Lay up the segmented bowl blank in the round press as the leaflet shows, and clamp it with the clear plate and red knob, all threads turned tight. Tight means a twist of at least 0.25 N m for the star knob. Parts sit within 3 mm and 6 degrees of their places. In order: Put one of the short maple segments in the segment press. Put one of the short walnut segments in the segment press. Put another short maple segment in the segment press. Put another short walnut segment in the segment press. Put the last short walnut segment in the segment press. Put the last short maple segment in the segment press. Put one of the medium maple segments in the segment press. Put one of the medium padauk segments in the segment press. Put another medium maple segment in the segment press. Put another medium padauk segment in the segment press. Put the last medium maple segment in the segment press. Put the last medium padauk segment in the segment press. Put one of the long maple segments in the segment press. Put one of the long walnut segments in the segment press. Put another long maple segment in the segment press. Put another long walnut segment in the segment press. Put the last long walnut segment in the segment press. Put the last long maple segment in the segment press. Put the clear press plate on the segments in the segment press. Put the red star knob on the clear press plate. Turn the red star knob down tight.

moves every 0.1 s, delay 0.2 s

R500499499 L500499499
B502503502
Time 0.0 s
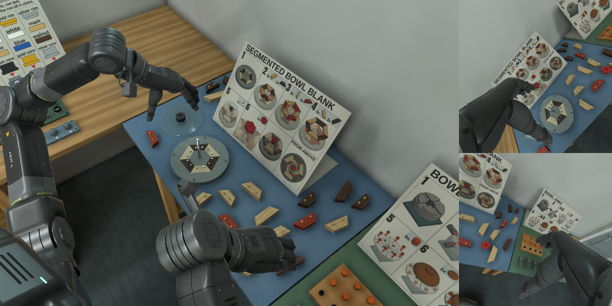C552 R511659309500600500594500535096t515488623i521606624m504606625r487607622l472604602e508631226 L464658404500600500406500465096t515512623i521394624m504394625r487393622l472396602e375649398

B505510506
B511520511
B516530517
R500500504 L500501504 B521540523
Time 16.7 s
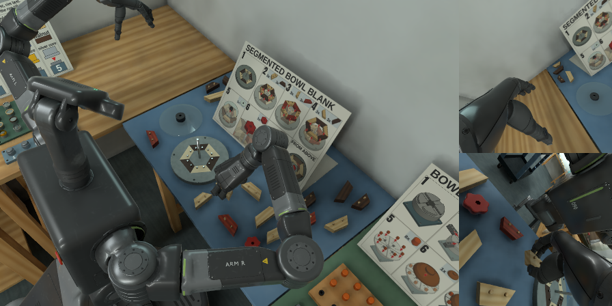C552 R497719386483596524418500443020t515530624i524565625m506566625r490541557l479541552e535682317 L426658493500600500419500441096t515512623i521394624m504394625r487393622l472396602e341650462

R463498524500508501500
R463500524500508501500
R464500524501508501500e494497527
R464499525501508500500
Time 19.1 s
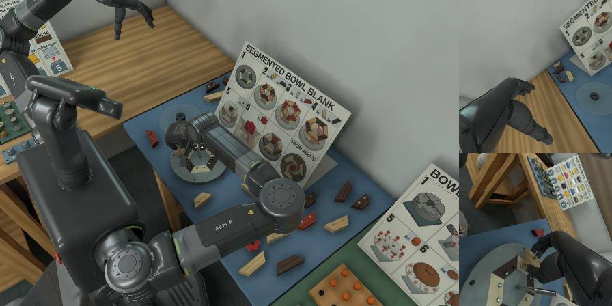C552 R463720424510596527409498542020t515530624i524565625m506566625r490542556l478542551e528668341 L426658493500600499419500441096t515512623i521394624m504394625r487393622l472396602e341649462

hold
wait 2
Li501500500r500508501l500501501
Li502500500m501500500r500538496l502520507
Lm502500500r502563471l505552498
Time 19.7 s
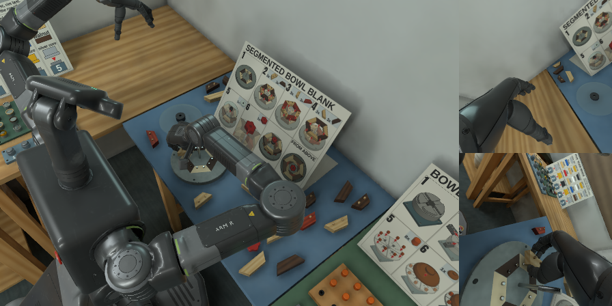C552 R464721424511595528410497544020t515530624i524565625m506566625r490542556l478542551e528669341 L426658493500600500419500441096t515512623i521394624m504394625r487393622l472396602e341649462

Li502500500r502552451l507562471
Lr502525452l505540452
Lr501504474l502512464
Ll500499483
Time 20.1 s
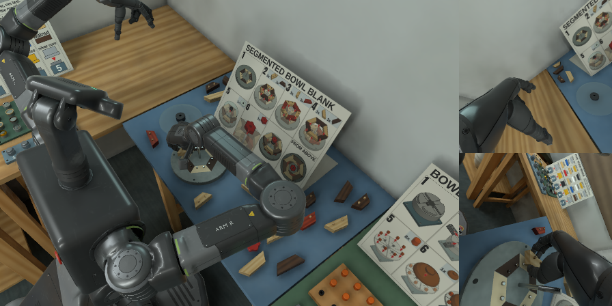C552 R464721424511595528410497544020t515530624i524565625m506566625r490542556l478542551e528669341 L426658493500600500419500441096t515512623i523395624m505394625r488448605l475436606e341649462

hold
Rt503526490i497485495m500487494r500501500 Lr500500498
L498500499l500500499
L496502501499501500500r500500499
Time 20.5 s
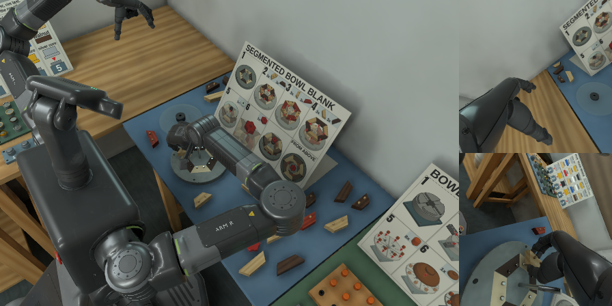C552 R464721424511595528410497544020t515530624i524565625m506566625r490542556l478542551e528669341 L426658493500600500419500441096t515512623i524395624m506394625r490460567l478461561e341649462

L493505504498502500500e497509501
L491508506497503500500
L489511507497504500500e495514501
L488514508496506500500e494516501
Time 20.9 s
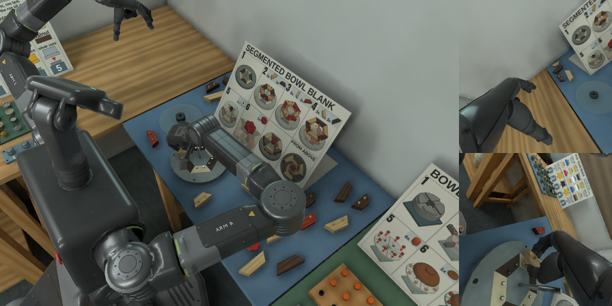C552 R464721424511595528410497544020t515530624i523565625m506565624r490543556l478542551e529669341 L424660494500600498419499442096t515512623i524395624m506394625r490460566l478461560e341651462

L488517508495508500500e495519502
R500499499e498495502 L489521508495509499500e497522504
L492524507495511499500e499524505
L496525505494513498500e503525507
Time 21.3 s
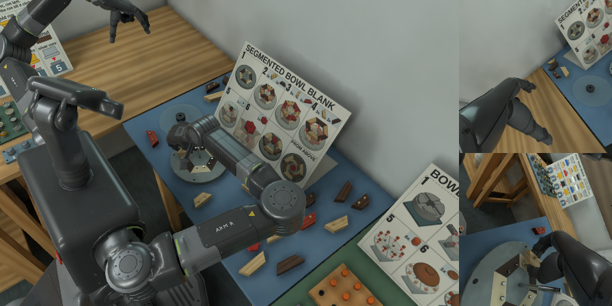C552 R464721424511595528410497544020t515530624i523565625m506565624r490543556l478542551e529669341 L420665497500600493415496448096t515512623i524395624m506394625r490460566l478461560e339658463

L501528503494516498500e506526509
L506527502495517498500e510525510
L512527499496520497500
Rt502526490i499485495m499488495 L517528497497521497500e517524512
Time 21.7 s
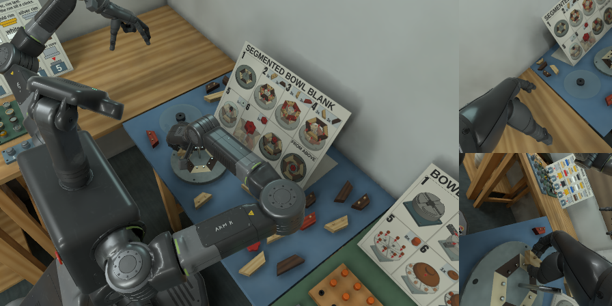C552 R464721424511596528410498544020t515530624i523565625m506565624r490543556l478542551e528668341 L417677500501599483406495467096t515512623i524395624m506394625r490460566l478461560e339669466

L521524495498523496500e519517511
L525519492500524495500e523513512
L528517490501524495500e526511513
L531514489502525495500e529507513
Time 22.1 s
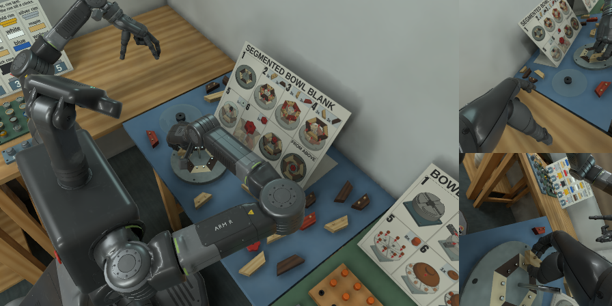C552 R464721424511595528410498544020t515530624i523565625m506565624r490543556l478542551e528667341 L423688500500598479400498493096t515512623i524395624m506394625r490460566l478461560e347678471

L531510488502525496500e531502512
L530505487503524496500e530497510
L528502487505523496500e528494509
L527501487506522497500e528492508
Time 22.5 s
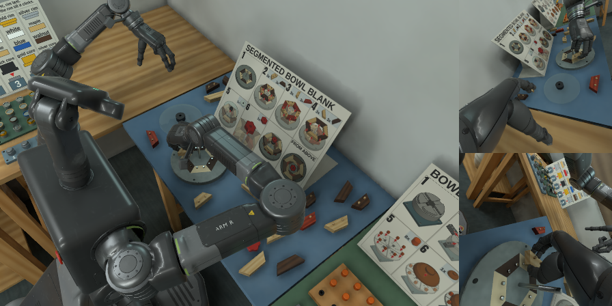C552 R464721424511596528410497544020t515530624i524565625m506565624r490543556l478542551e528668341 L437695496499598481406505533096t515512623i524395624m506394625r490460566l478461560e359682476

L525498488506520497500e526489506
L522495489505518497500e523486504
L518495491505515498500e520487503
L515495493506513499500e518488502
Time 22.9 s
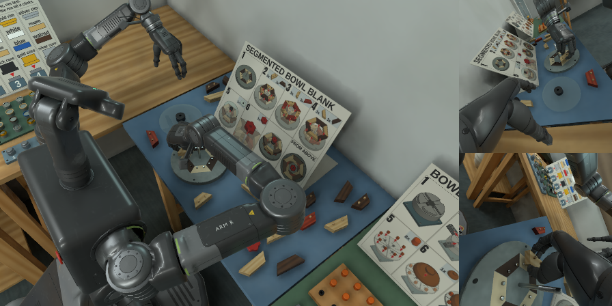C552 R464721424511595528410497544020t515530624i524565625m506565624r490543556l478542551e528668341 L449696492498599489422506562096t515512623i524395624m506394625r490460566l478461560e371678480

L512494494505511499500e515488501
L509494495504509499500
L506495496503507499500e509492501
L504496497502505499500
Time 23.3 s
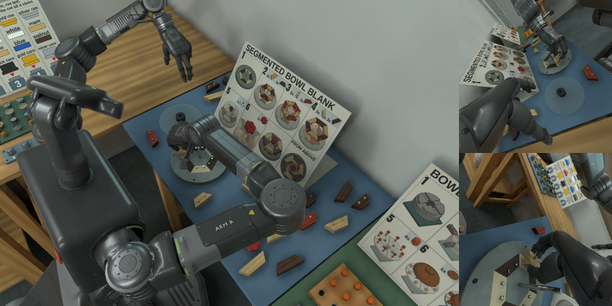C552 R464721424511595528410497544020t515530624i524565625m506565624r490543556l478542551e528667341 L455694490499600497436502577096t515512623i524395624m506394625r490460566l478461560e378673481

L502497498
L501497498
hold
hold
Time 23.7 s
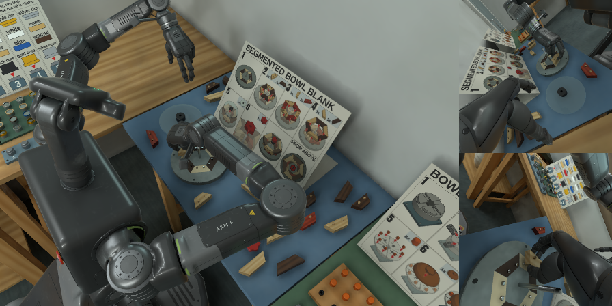C552 R464721424511595528410497544020t515530624i524565625m506565624r490543556l478542551e529668341 L458693489500600500442500581096t515512623i524395624m506394625r490460566l478461560e381670481

L500499498
hold
R500500498499500500500
R501501498
R501502497
